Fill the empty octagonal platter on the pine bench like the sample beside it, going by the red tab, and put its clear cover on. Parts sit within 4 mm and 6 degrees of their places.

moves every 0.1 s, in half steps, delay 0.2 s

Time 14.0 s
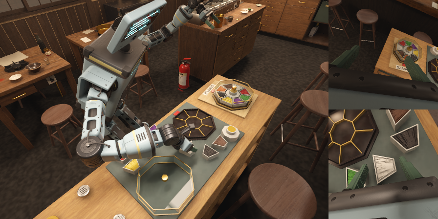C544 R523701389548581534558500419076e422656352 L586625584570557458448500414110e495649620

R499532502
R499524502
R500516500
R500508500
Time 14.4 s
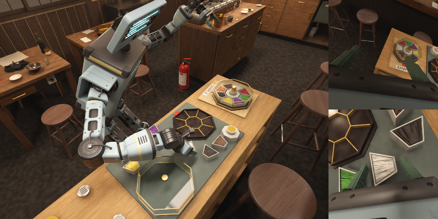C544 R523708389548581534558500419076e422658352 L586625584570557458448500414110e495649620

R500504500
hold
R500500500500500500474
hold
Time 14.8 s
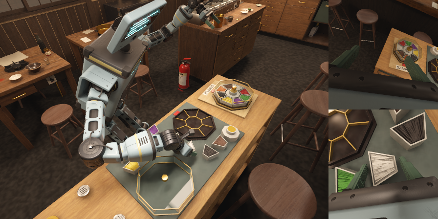C544 R523709389548581534558500419076e422658352 L586625584570557458448500414110e495649620

R500500500
hold
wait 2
R500492500500500500490
R500482500
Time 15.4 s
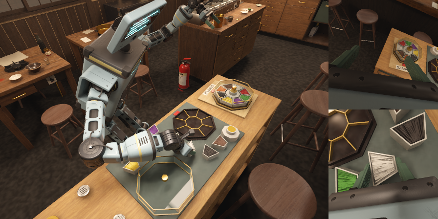C544 R523709389548581534558500419058e422658352 L586625584570557458448500414110e495649620

R500460500
R501446504500502500500
R506452516500510500500e507482498
R515472531500520500500
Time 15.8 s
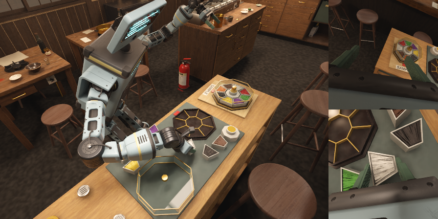C544 R523702389548581534558500418057e422656352 L586625584570557458448500414110e495649620

R526488552499534502500
R531496570499544502500
R538498582500552500500
R539500587501556498500e594538537
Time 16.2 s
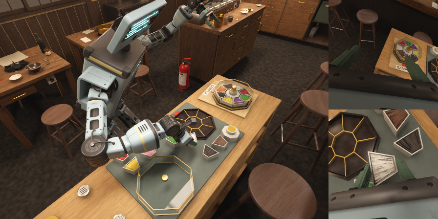C544 R528698399554582522538500407057e430657353 L586624584570557458448500414110e496649620

R540500591501560498500e612542554
R540498591502562501500e624536572
R540500593502562501500e630530590
R539502595500562500500e629524608
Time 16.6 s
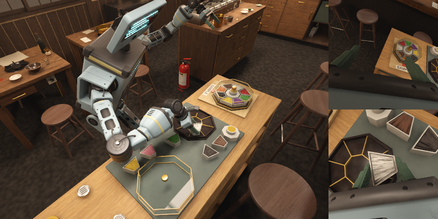C544 R537698418558581497496500400057e453664364 L586625584570557458448500414110e495649620

R537506596500562500500e619512620
R535506594500562500500e608484625
R531508587500556500500e589464618
R524508573500546500500e566458602
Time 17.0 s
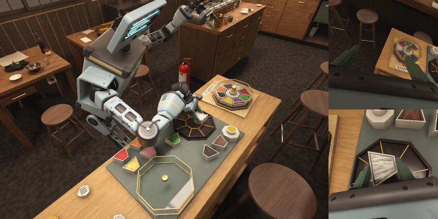C544 R545699439551581472451500413057e479666389 L586624584570557458448500414110e495649620

R516506550500530500500e541466571
R507502527500516500500e521478539
R502500509e509488515
R499500504500502500500
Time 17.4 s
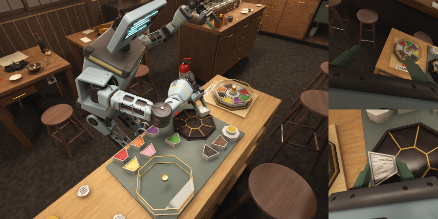C544 R549700450542581459431499427057e489659405 L586625584570557458448500414110e495649620

R500500500
hold
hold
R501504498
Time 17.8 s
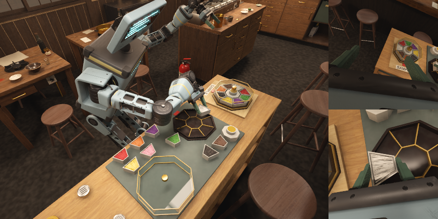C544 R549701451542581459431499428057e489659406 L586625584570557458448500414110e495649620

R503510497501500498500e499494496
R503518497e501494498
R502522501e501494498
R499524502
R499520502
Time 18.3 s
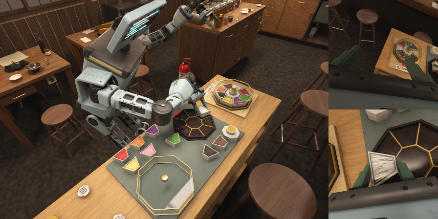C544 R550703450543581459431500428057e489658406 L586625584570557458448500414110e495649620

R498514499
R500508500
R500504500
hold
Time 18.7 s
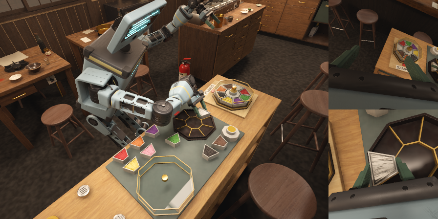C544 R550707450543581459431500428057e489659406 L586625584570557458448500414110e496649620

hold
R500502500502500501511
hold
hold
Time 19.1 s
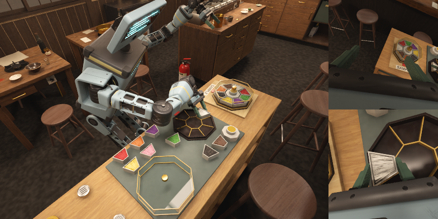C544 R550707450543580459431500428057e489659406 L586625584570557458448500414110e496649620

hold
R500496500
R500488500
R500476500
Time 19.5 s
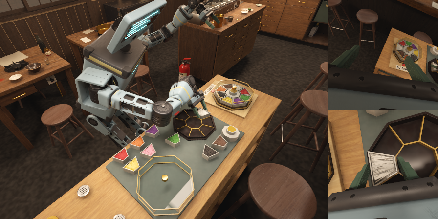C544 R550708450543581459431500428068e489659406 L586625584570557458448500414110e496649620

R501458498
R502448494500496500500
R506462485498486499500
R512482470498474499508
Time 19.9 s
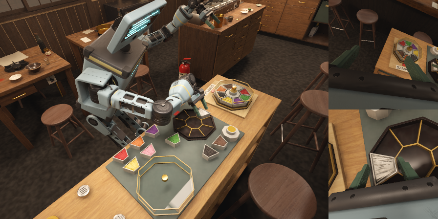C544 R550701450543581460431501428068e489655404 L586625584570557458448500414110e496649620

R520494447499458498500
R526498430499444496500
R528500423499436496500e432488395
R527500420499432496500e423490399
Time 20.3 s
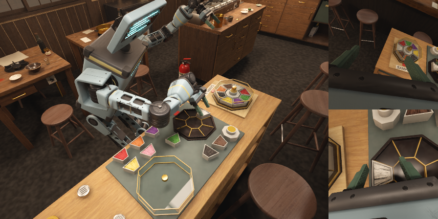C544 R553697442552580470451500413076e482653390 L586625584570557458448500414110e495649620

R527498420499430496500e422492411
R526502424501432496500e429492430
R524500432501440496500e445486450
R518502441501446496500e459490467
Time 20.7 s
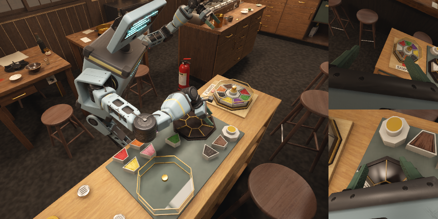C544 R559697424562578499498500400076e467651371 L586625584570557458448500414110e495649620

R516502446501450496500
R516502448502454494500
R513504450501456496500
R513506450501456498500
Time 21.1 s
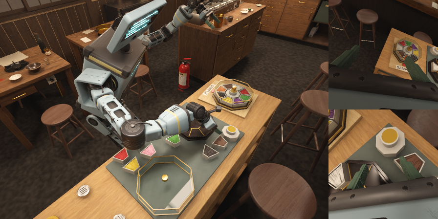C544 R563697411560576524537501407076e460650366 L586625584570557458448500414110e495649620

R513504450501454496500
R510506453501456496500
R506504469501470496500
R503502488501484498500
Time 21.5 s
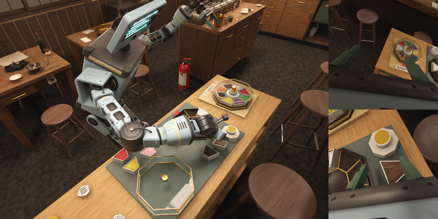C544 R565699400551575543564500423076e462655368 L586625584570557458448500414110e495649620

R501502496
hold
hold
R500510500
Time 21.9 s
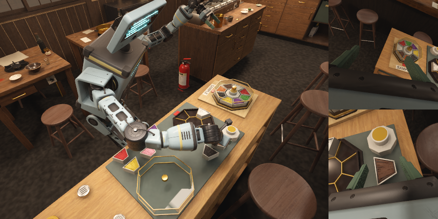C544 R566699397546574548572500431076e464656370 L586625584570557458448500414110e495649620

R500522500498502499500
R500532500
R500532500
R500530500
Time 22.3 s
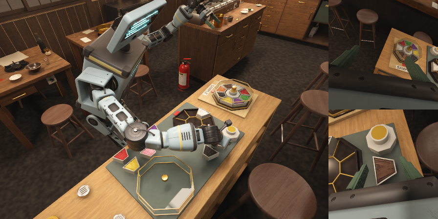C544 R566702397547575547572499430076e463658370 L586625584570557458448500414110e495649620

R499524502
R499516502
R500510500
hold
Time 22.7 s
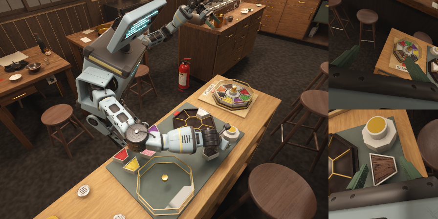C544 R566708397547575547572499430076e464660370 L586625584570557458448500414110e495649620

hold
R500500500500500500473
hold
hold
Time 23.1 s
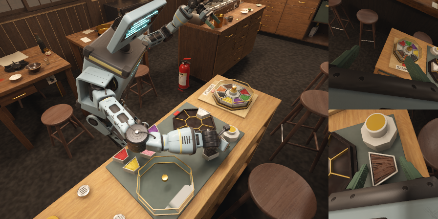C544 R566709397547575547572499430076e464660371 L586625584570557458448500414110e495649620

hold
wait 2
R499494504
R495484511499504502500
R487462528500510500500
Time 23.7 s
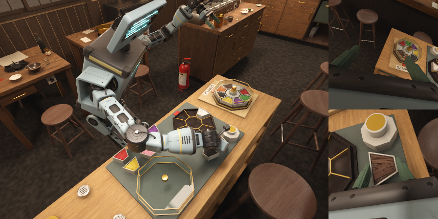C544 R566709397547575547572499430058e463660370 L586625584570557458448500414110e495649620

R478444544500516500500
R467434564500524500500
R461438579500528500500
R457454586502532501500
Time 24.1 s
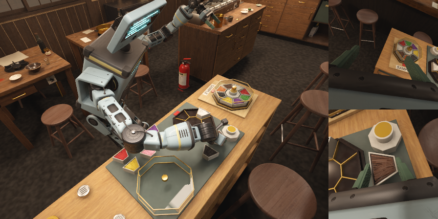C544 R562700404551575542565499424058e458654365 L586625584570557458448500414110e495649620

R457472586502532501500e497464495
R455488585502532501500
R455496585502532501500
R456500588502534501500
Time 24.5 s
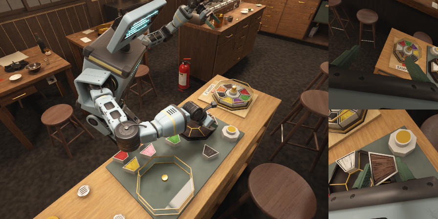C544 R553692423560575530546499411058e457646364 L586625584570557458448500414110e496649620

R456504590502534501500
R456510588500534500500
R456516582500532500500
R463516569502528501500e555512558
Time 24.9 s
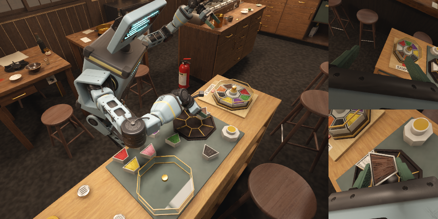C544 R544692442565574515523500403058e467648371 L586625584570557458448500414110e496649620

R471518556502522501500
R480514536500514500500
R489510518500508500500
hold
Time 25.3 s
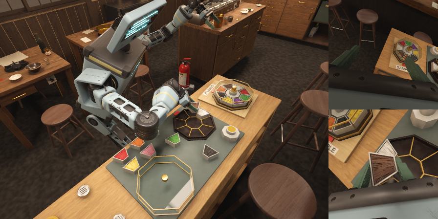C544 R537696456567574503504500400058e477651382 L586625584570557458448500414110e495649620

hold
hold
R500506500
R500514500498500499500
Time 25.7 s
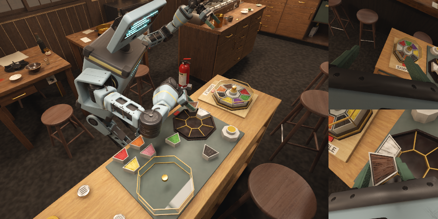C544 R536696457567574501502500400058e477652383 L586625584570557458448500414110e495649620

R500524500
R502528501
R500532500
R500530500
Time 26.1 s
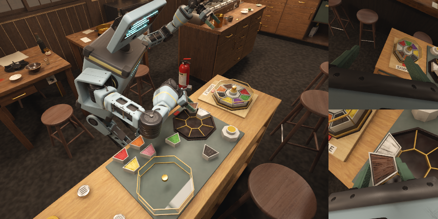C544 R536700457567574501502499400058e477655383 L586625584570557458448500414110e495649620

R500524500
R499520502e501506502
R499512502
R500506500
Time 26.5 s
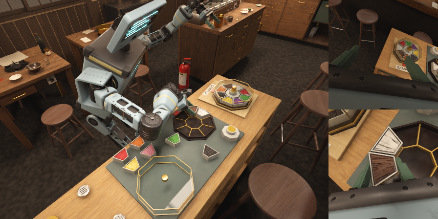C544 R536706457567574501502499400058e477658384 L586625584570557458448500414110e495649620

hold
hold
R500502500500502500510
hold
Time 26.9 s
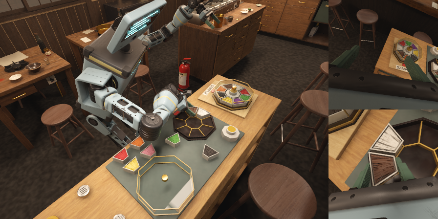C544 R536707457567574501502499400058e477658384 L586624584570557458448500414110e495649620

R500502500
hold
R500498500
R500492500
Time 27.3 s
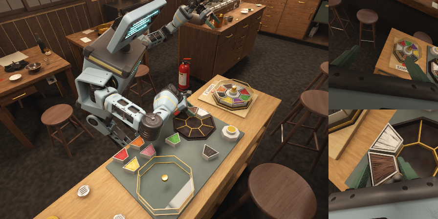C544 R536708457567574500501499400068e477658384 L586625584570557458448500414110e495649620

R500482500
R500462500
R501450496
R502454486500504500500
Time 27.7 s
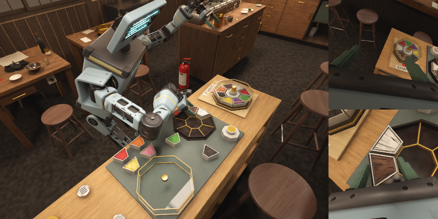C544 R536703457567574500501499400068e477656384 L586625584570557458448500414110e495649620

R506470469499508498508e490478483
R512486439499516496500e478486472
R516496413499524496500e467494460
R518500391500532494500e458498454
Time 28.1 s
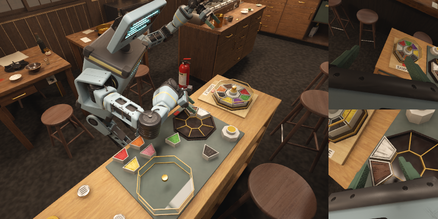C544 R537696450568573496495499400076e475652380 L586625584570557458448500414110e495649620

R519500379500536494500
R520500375500536494500
R521500373498536493500
R520502375496536493500e462498470
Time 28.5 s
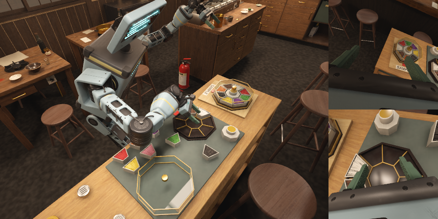C544 R541696425568570479471500404076e466652371 L586625584570557458448500414110e496649620

R520504375496536493500e467496475
R520504375496536493500e472500480
R517508380497534495500e477504486
R514510400497530495500e482506489
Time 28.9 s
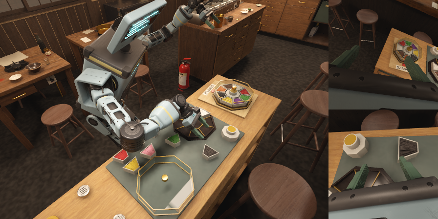C544 R545697398564565459446499416076e458652365 L586625584570557458448500414110e496649620

R510508422497524495500e493504496
R506508452497514497500
R504502476498506499500
R500502492500502500500
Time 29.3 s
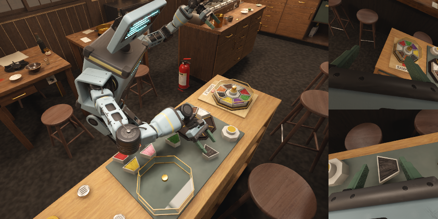C544 R548699381557563447432500426076e456653363 L586625584570557458448500414110e495649620

R501500498
hold
hold
hold
R499510502
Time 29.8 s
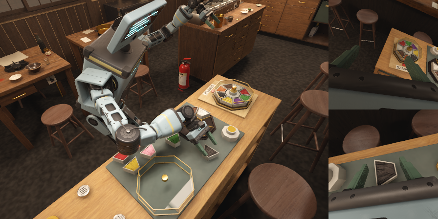C544 R548699379557563447432500427076e456653363 L586625584570557458448500414110e495649620

R499520502
R502530501
R502532501
R499530502
R499524502
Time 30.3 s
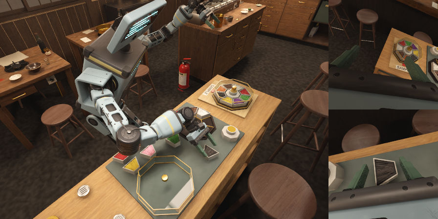C544 R548703380557563447432500427076e456656364 L586625584570557458448500414110e495649620

R500516500
R500508500
R500502500
hold
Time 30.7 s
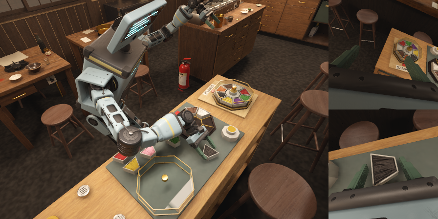C544 R548708380557563447432500427076e456657365 L586625584570557458448500414110e495649620

R500500500500500500474
hold
hold
hold
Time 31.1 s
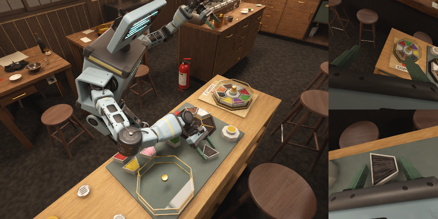C544 R548708380557563447432500427065e456658365 L586625584570557458448500414110e495649620

R500502500
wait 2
R499500504500496500500
R498496508500492500500
R494488517500480500500
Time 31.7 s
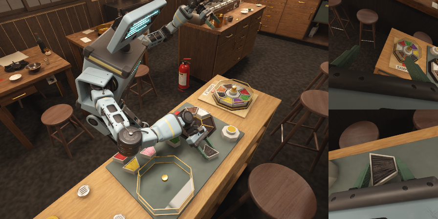C544 R548708380557563447432500426058e456658364 L586625584570557458448500414110e495649620

R490478529500468500500e470480480
R486474540500454500500e456474472
R481476549500446500500
R478476554500442500500
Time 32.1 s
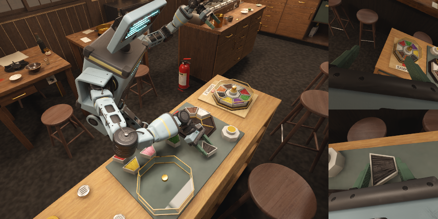C544 R546705386568563461451499413058e450654360 L586624584570557458448500414110e495649620

R477474556501440498500
R477476556501440498500
R475480556500440500500e455476482
R473486555502440501500e468474489
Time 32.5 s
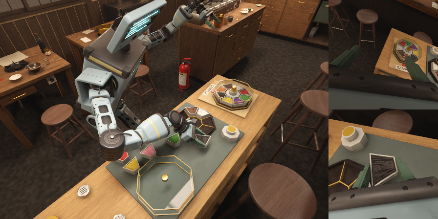C544 R541700398578563494492499400058e439651355 L586625584570557458448500414110e495649620

R473494555502440501500
R474498551500444500500
R474500545500448500500e496470499
R475500541499452502500
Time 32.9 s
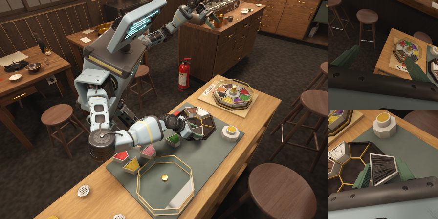C544 R535698409573563527535500406058e433646353 L586625584570557458448500414110e495649620

R478498538500456500500
R478500536500458500500
R475502539500456500500e506522502
R472502544500450500500e510538503
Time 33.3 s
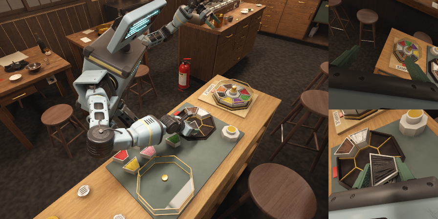C544 R530698418560563550564500423058e434642353 L586625584570557458448500414110e495649620

R466502549500444500500
R464502551501440498500
R465502549501440498500
R463504546500440500500
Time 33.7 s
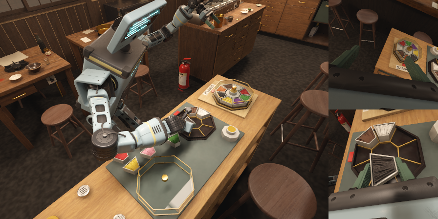C544 R524699428536563569589500454058e438649355 L586625584570557458448500414110e495649620

R466504543500444500500
R472504536500454500500
R479504525500466500500
R486502515500480500500
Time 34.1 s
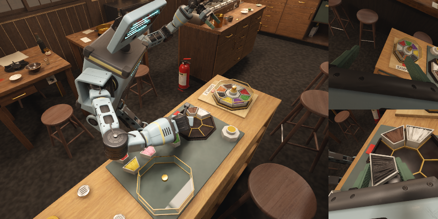C544 R517700437506563577600500492058e447653359 L586625584570557458448500414110e496649620

R492502506500490500500
Re504494501
hold
hold
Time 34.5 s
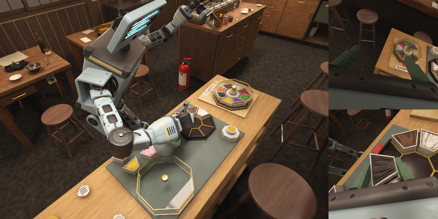C544 R515700439498563577600500502058e449653360 L586625584570557458448500414110e496649620

hold
R500506500
R500512500500502500500
R500520500
R500524500
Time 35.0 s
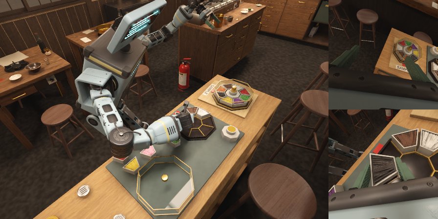C544 R515701439498563577600500502058e449653360 L586625584570557458448500414110e496649620

R500524500
R500520500
R500512500
R499506502
